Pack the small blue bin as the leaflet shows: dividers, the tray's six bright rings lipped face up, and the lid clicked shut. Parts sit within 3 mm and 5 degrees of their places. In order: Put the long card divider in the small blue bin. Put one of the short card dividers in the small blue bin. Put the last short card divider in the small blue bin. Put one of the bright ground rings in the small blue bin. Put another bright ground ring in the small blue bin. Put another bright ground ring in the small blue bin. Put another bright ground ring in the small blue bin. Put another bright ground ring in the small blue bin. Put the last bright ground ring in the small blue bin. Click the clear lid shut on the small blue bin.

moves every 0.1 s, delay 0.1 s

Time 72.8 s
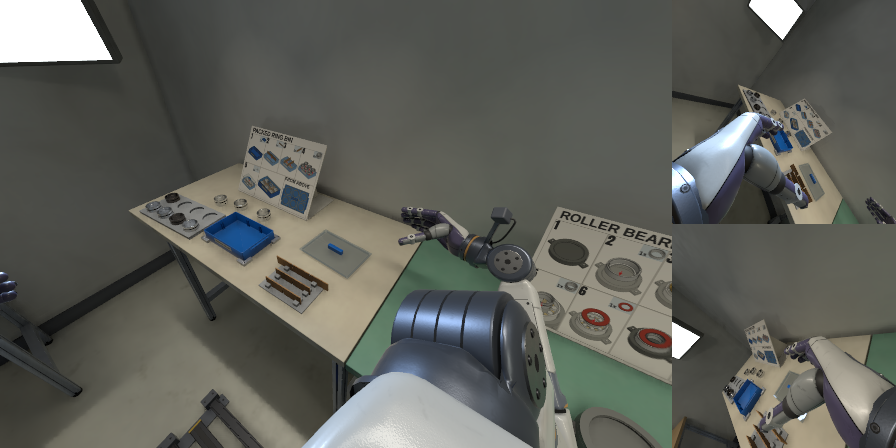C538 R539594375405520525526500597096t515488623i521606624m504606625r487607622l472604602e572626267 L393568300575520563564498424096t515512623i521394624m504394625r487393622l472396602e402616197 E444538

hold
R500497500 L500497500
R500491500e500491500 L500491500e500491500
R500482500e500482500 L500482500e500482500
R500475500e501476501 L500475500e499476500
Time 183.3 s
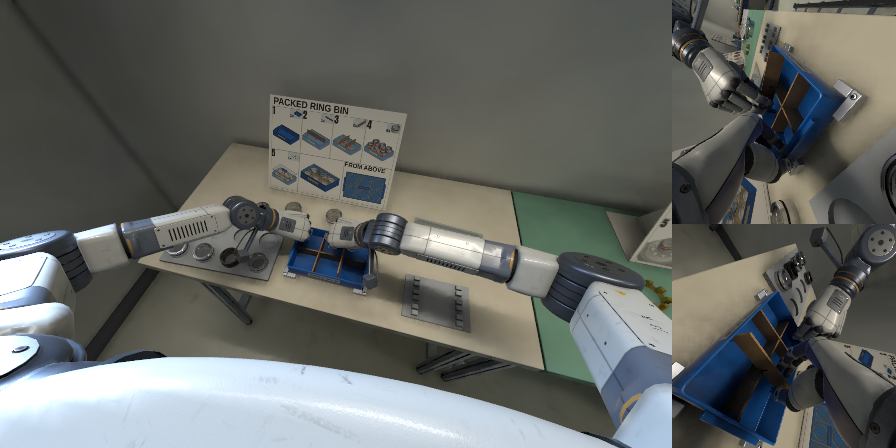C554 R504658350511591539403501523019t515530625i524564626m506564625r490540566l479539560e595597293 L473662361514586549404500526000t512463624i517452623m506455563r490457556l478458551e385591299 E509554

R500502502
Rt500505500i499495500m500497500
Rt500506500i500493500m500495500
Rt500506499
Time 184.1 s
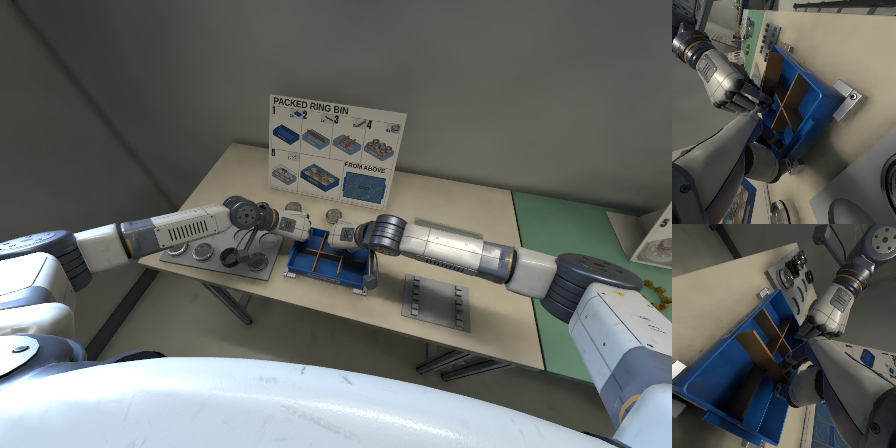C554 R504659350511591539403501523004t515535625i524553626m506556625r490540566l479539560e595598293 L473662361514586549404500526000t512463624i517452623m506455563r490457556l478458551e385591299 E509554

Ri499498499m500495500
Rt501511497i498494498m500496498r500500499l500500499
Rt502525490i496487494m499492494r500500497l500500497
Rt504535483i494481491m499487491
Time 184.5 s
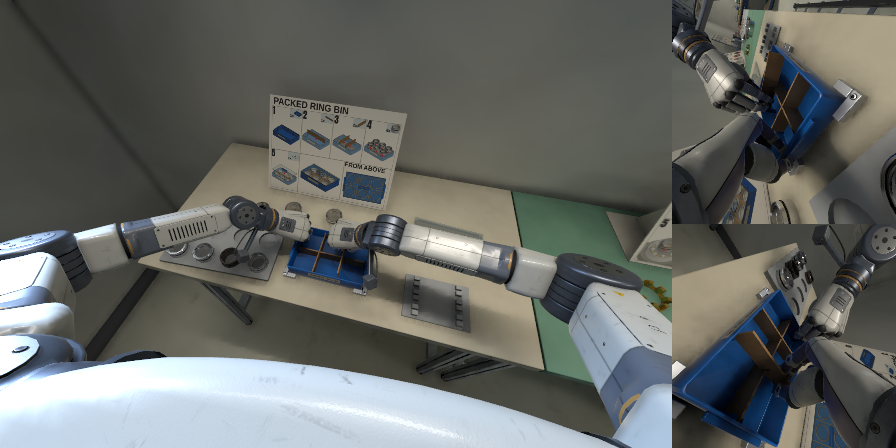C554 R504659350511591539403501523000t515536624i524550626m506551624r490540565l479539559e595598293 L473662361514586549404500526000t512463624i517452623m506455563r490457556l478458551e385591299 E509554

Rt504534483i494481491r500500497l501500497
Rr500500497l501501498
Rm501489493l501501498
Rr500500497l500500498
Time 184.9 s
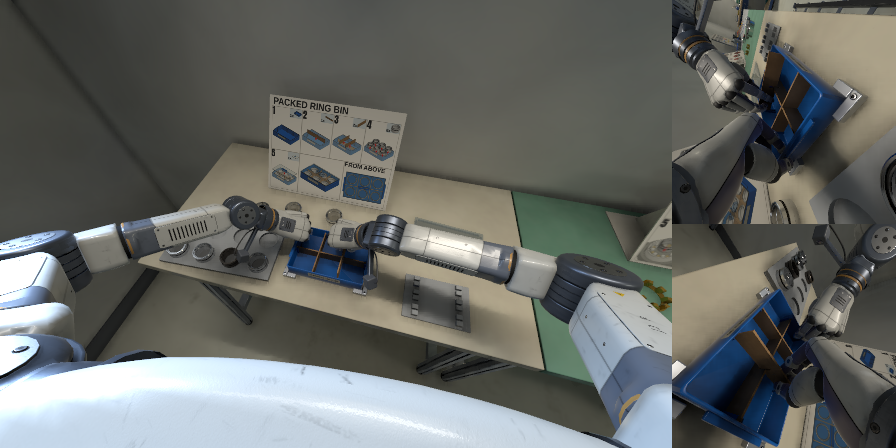C554 R504659350511591539403501523000t515537624i525549625m504550623r491540561l479540555e595598293 L473662361514586549404500526000t512463624i517452623m506455563r490457556l478458551e385591299 E509554

Ri493482491l500500498
Rr500500497l500500498
hold
R499501503m501490494r499501498l500501498
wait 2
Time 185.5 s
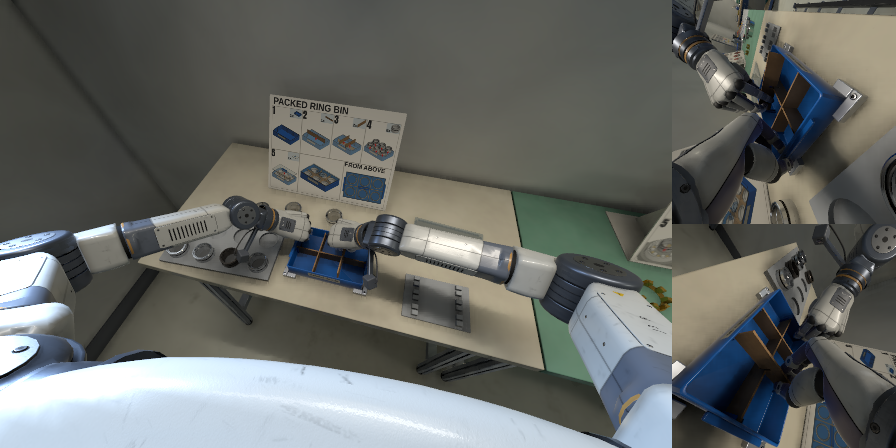C554 R504659350511591539403501523000t515537624i524549625m504550623r490540557l479541552e595598293 L473662361513586549404500526000t512463624i517452623m506455563r490457556l478458551e385591299 E509554

R499501501r500502499l500501499
R499501499
R498500497i493481490
R497500495
R497499493
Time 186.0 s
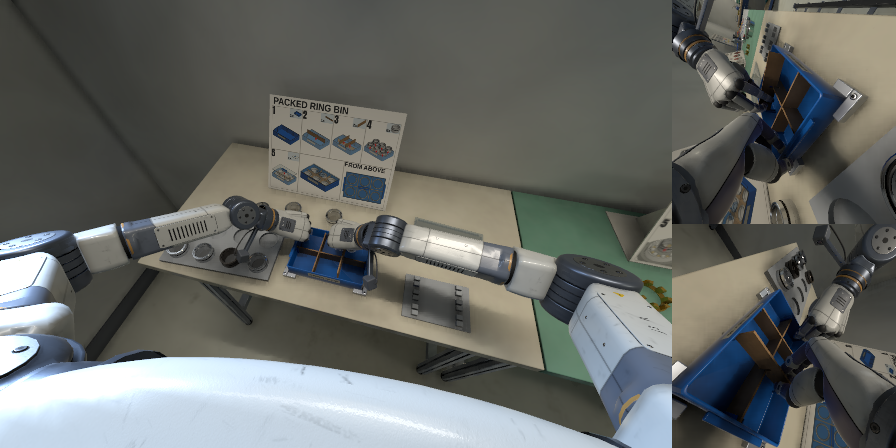C554 R504659349511591540403501524000t515537624i524549625m503550623r490542556l478542551e595598292 L473662361514586549404500526000t513463624i517452623m506455563r490457556l478458551e385591299 E509554

R496499490
R495499489 L499509500
R495498487
R495498486t507534483i494483492m502489493r500501499
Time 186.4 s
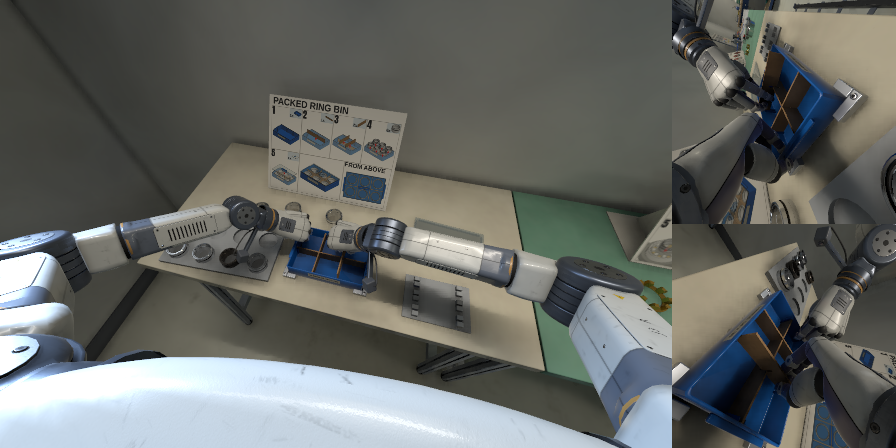C555 R504659348511591540403501524000t512537624i524549625m503550623r490542556l478542551e595599291 L473662361514586549404500527000t513463624i517452623m506455563r490457556l478458551e385591298 E509554

R495498486
R494498487
R494498487
hold
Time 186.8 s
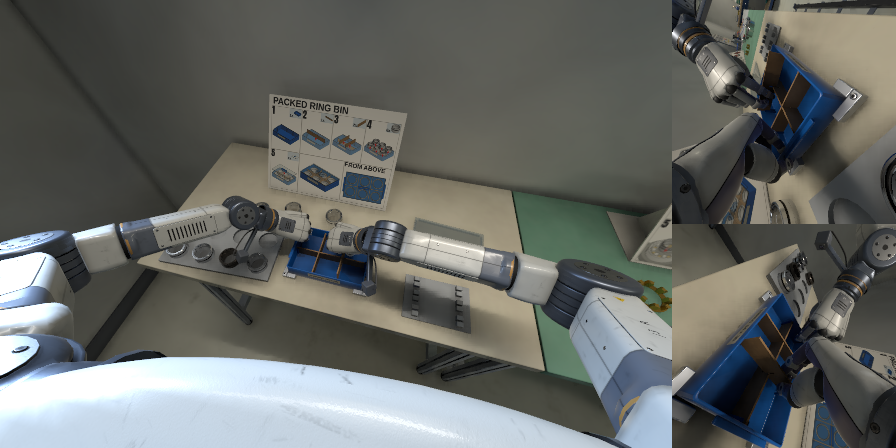C555 R503659346511591540403501524000t510538623i524549625m504550623r490543556l478542551e596599290 L473662360514586549404500527000t513463624i517452623m506455563r490457556l478458551e384591298 E509554

R495498489
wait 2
R496499492
R497499494
R498500497
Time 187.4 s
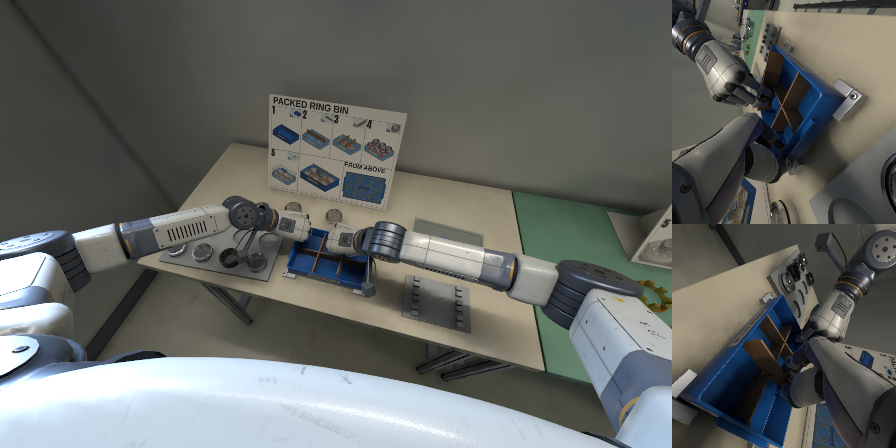C555 R503659346511591540403501524000t509538623i524549625m505550623r490543556l478542551e596599290 L473662360513586549404500527000t513463624i517452623m506455563r490457556l478458551e384591298 E509554

R499500499 L500509500
R500501500 L501509500
R500501500t507526489i496486494m500491495
R500501500t502509497i499495498m500497498 L502509500
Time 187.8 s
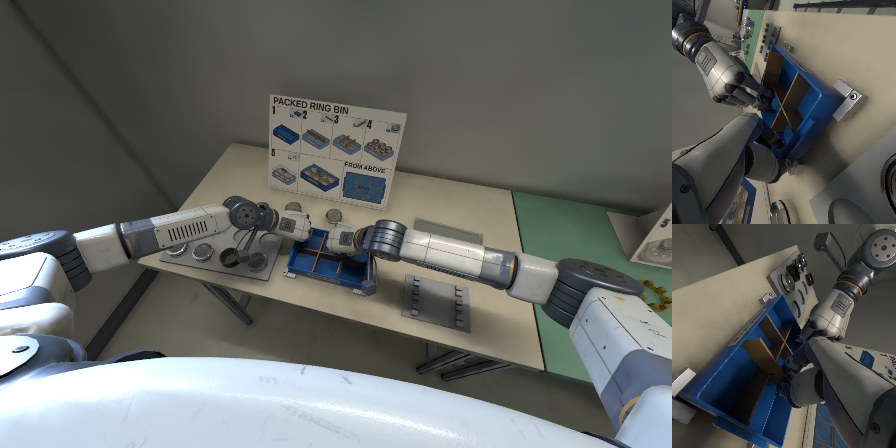C554 R503659347511591540403501524000t510538623i524549625m505550623r490543556l478542551e596599291 L473662361513586549404500526000t512463624i517452623m506455563r490457556l478458551e385591299 E509554

R501500501t500499500i502501500m500501500 L503509499
R501498499t501497500i505503501m500503500 L505509499
R501496496t500496500i502507502m500506501 L507509498
R501494494t503492500i501517501m501512502r500498504l501498502 L508509497
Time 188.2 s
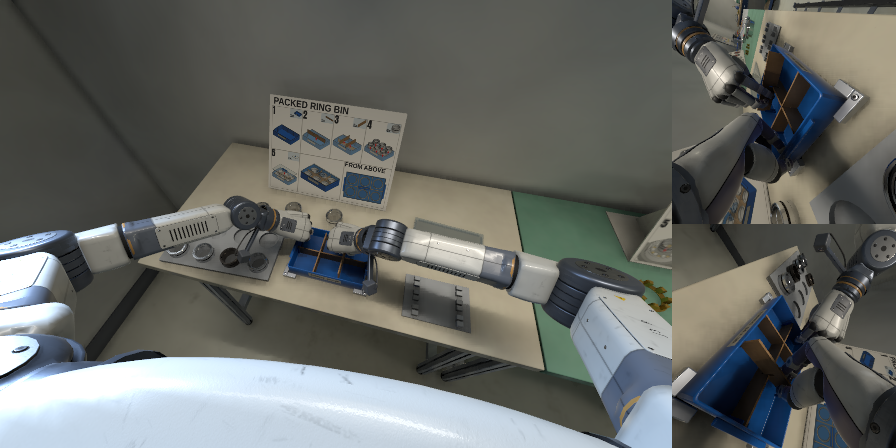C554 R504658346510591539403501523001t509534624i523549625m504551623r490543556l478542551e596599291 L474662361513586549404500526000t512463624i517452623m506455563r490457556l478458551e385591299 E509554

R502493494t505492500i501518499l500499503 L511509497
R503495495t504498500i500510498m502507501r500498507l501498506 L512509497
R502497495t503501500i500503499l500499504 L514509496
Ri500499500
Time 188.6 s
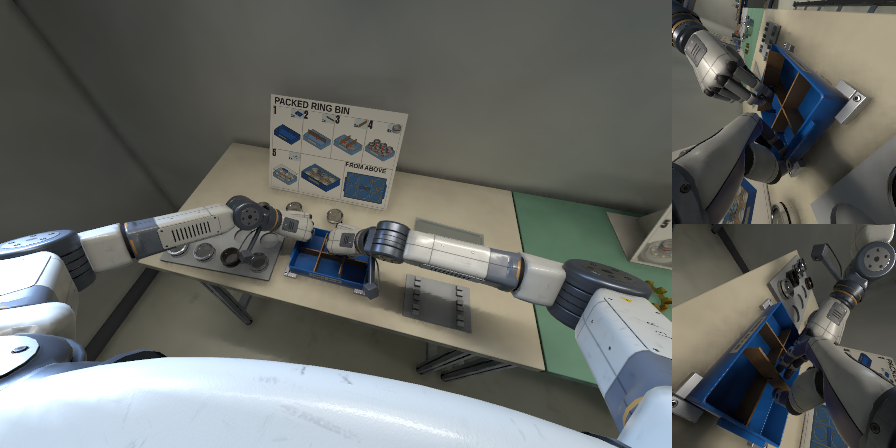C554 R504656343511591539403501523022t513527624i524565625m505563625r490541560l478540554e598598290 L475662361513586549403499526000t512465624i518454623m506455563r490457556l478458551e387592300 E509554

Rr500500502l500500502
Rm500501500r500500502
Rr500500502l500500502
Rr500500502
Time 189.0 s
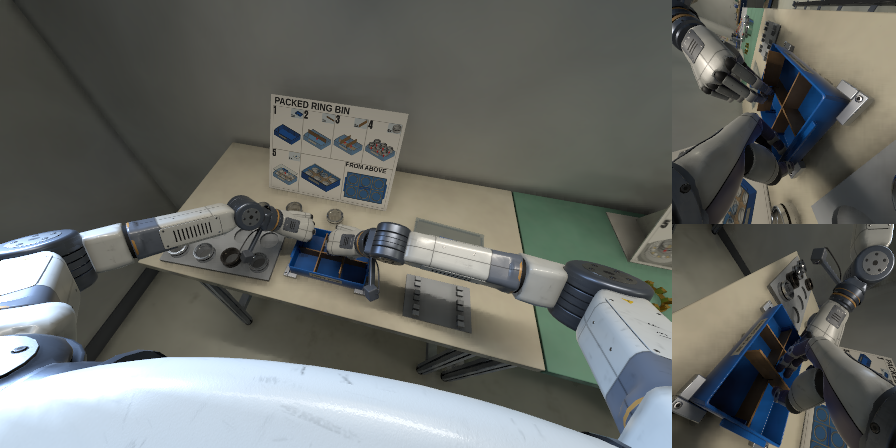C554 R504655342511591539403502523020t515529624i524565625m506564625r490540564l478540558e599599290 L476662361513586549403499526000t512467625i518456622m506455563r490457556l478458551e387592300 E509554

hold
hold
R504501500
R505501500
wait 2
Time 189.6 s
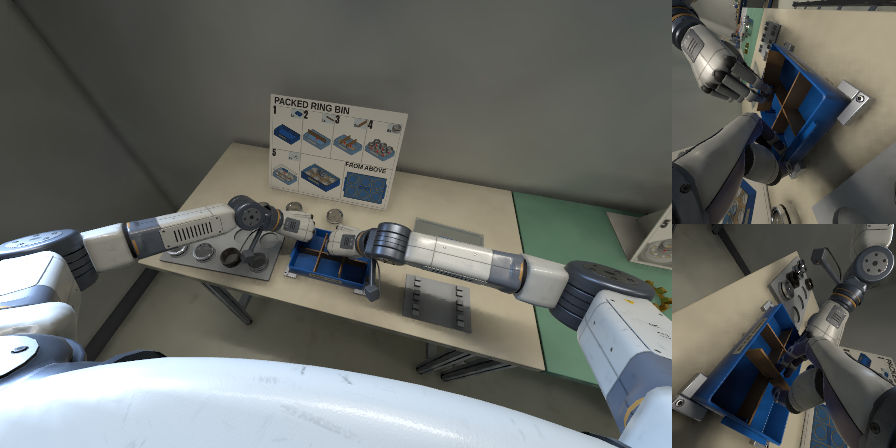C554 R504655342511591539403502523020t515529624i524565625m506564625r490540566l478540559e599599289 L476662361512586549403499526000t512468625i518457621m506455563r490457556l478458551e387592300 E509554

hold
R502500499496500502500e502494504
R502499496491500503500
R501499494486500505500
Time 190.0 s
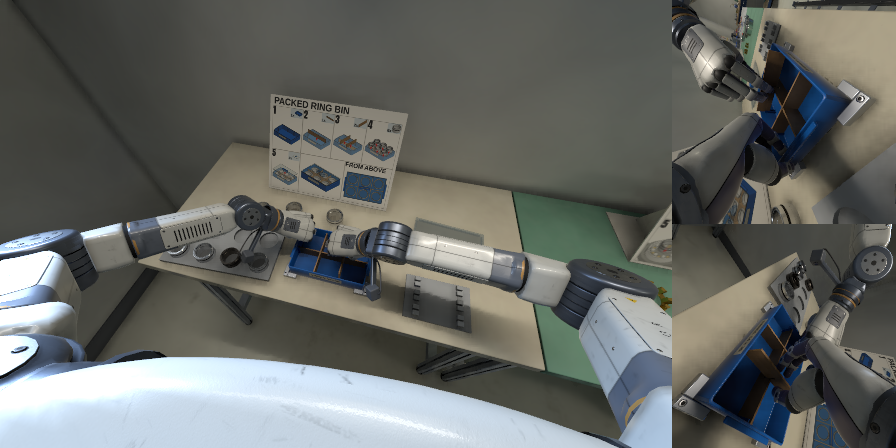C554 R504655341510593536403501523020t515529624i524565625m506564625r490540566l478540559e599598290 L476662361512586549403499526000t512468625i518457621m506455563r490457556l478458551e387592300 E509554

R500500492483500505500
R501501493486500504500
R500502493490500503500
hold
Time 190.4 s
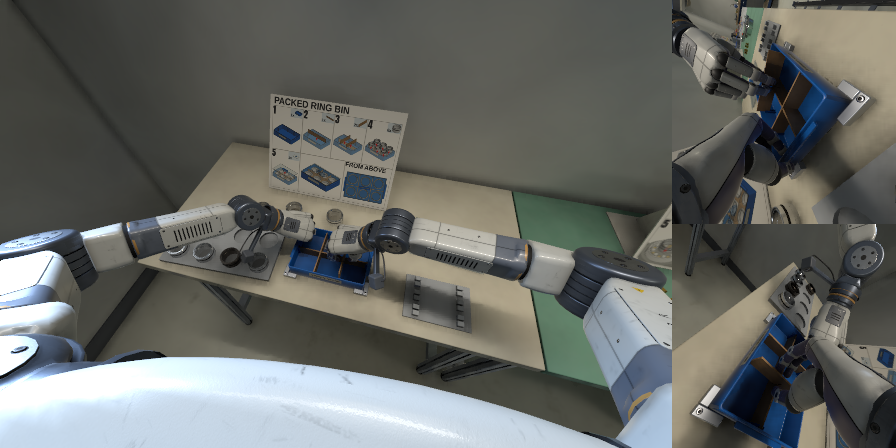C554 R504655337504598517403500523020t515529624i524565625m506564625r490540566l478540559e600594293 L476662361512586549403499526000t512468625i518457621m506455563r490457556l478458551e387592300 E509554

hold
R503501500499500501500
Rt500504500i500496500m500495500
hold
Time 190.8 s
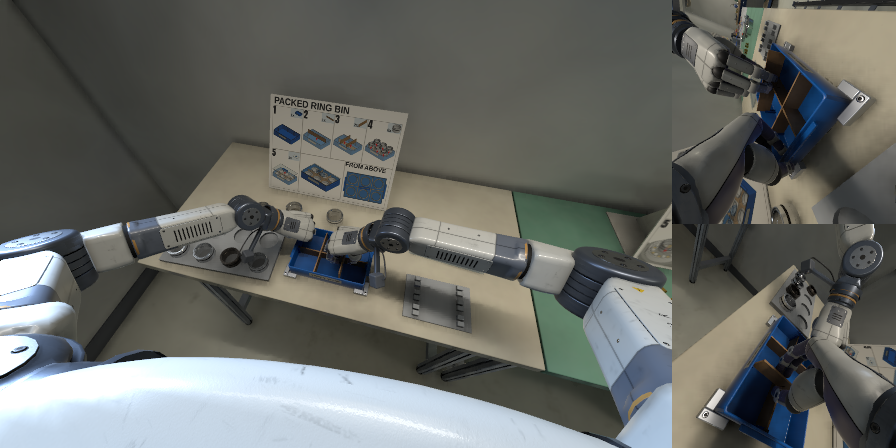C554 R503656336503599514403500523020t515529624i524565625m506564625r490540566l478540559e600593293 L476662361512586549403499526000t512468625i518457621m506455563r490457556l478458551e387592300 E509554

Ri500496500m500495500
Rt500503500i500495500m500495500
Rm500495500
Rt500503500i500495500m500495500
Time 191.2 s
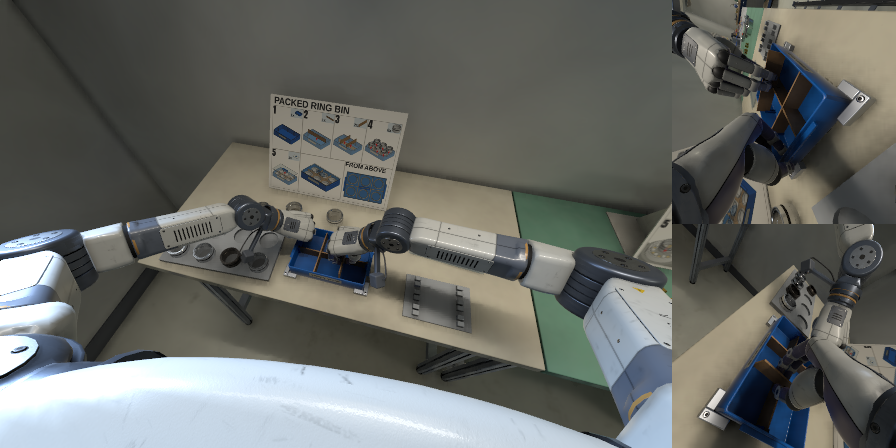C554 R503656336503599514403500523009t515534624i524559625m506557625r490540566l478540559e600594293 L476662361512586549403499526000t512468625i518457621m506455563r490457556l478458551e387592300 E509554

Rt500503501i500495500m500495500
Rt500503500i500495500m500500499
Rt500504500i499499500m500501499
R503501501t500505500
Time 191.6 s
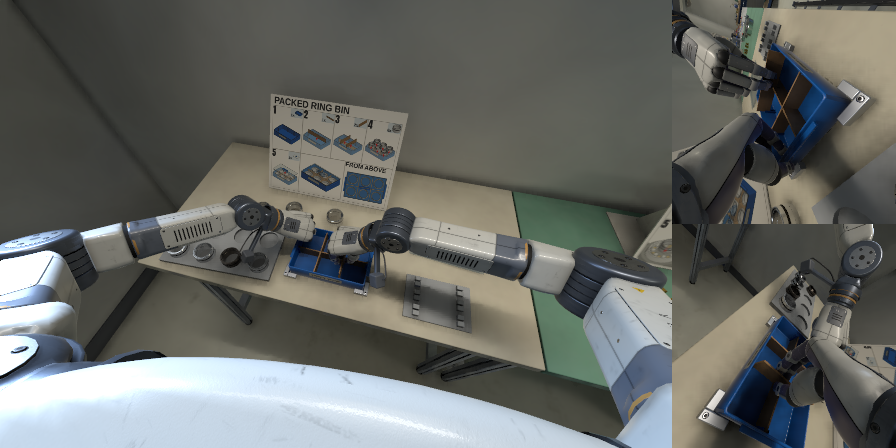C554 R503655336503599514403499523003t515537624i525555626m506555626r490540566l478540559e600594293 L476662361512586549403499526000t512468625i518457621m506455563r490457556l478458551e387592300 E509554

hold
Rt500505500
Rt501512495i499492497m500494497r500500499
Rt503524488i497485494m499488494r500500497l501500498
Rt505533481i496480491m499483491
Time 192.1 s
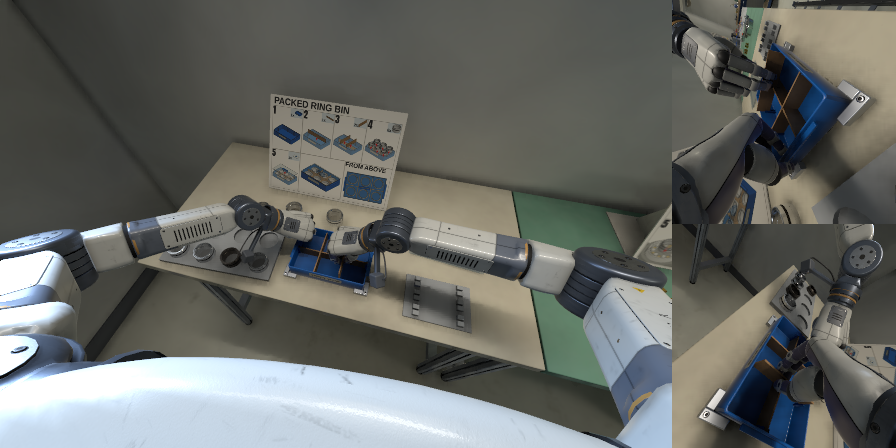C554 R503656336503599514403500523000t515541625i524555626m506556625r490540566l478540559e600594293 L476662361512586549403499526000t512469625i518457621m506455563r490457556l478458551e387592300 E509554

Rt504532482r500500497l501501497
R502498500i497481491m500485492r500500497
R503497500l500500498
R503496500r500500497l500500498
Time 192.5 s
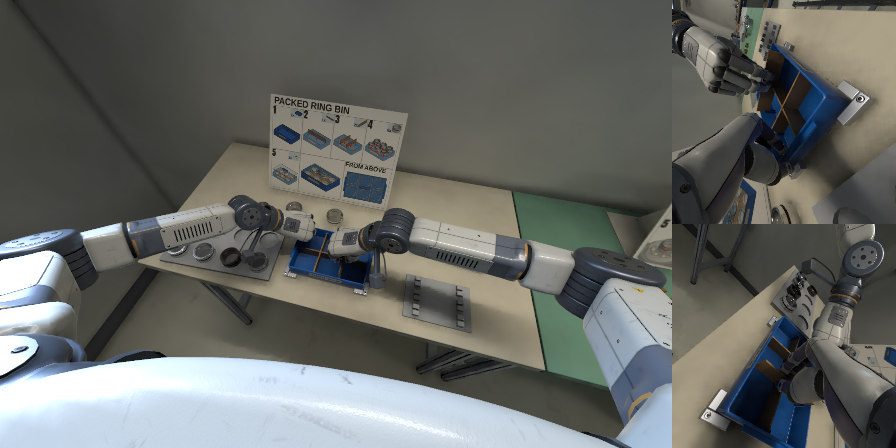C554 R503656336503599514403500523000t513542623i520554625m503554624r490540562l479540556e600594293 L476662361512586549403499526000t512468625i518457621m506455563r490457556l478458551e387592300 E509554

R502494499
R502493498r500500497l500501498
R502492497
R502493498r500501498l500501498
